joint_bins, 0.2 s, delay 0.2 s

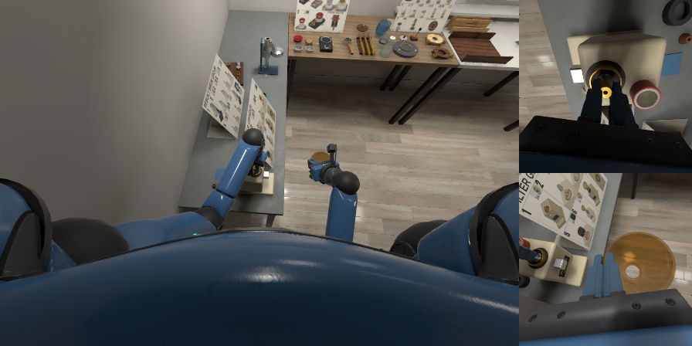R joints 9 -20 130 19 -69 155, 451 -209 310, 68 19 -71, 27 -96 0, 4. L joints -26 14 88 0 -102 7, 480 24 211, 0 0 -100, 33 95 0, 16. Torso joints 845. Base. Camera 91 0 988, 42 0 -91, 1 -100 0

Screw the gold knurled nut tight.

128 128 128 128 128 128 11 127 128 127 126 128 48 24 128 128 128 128
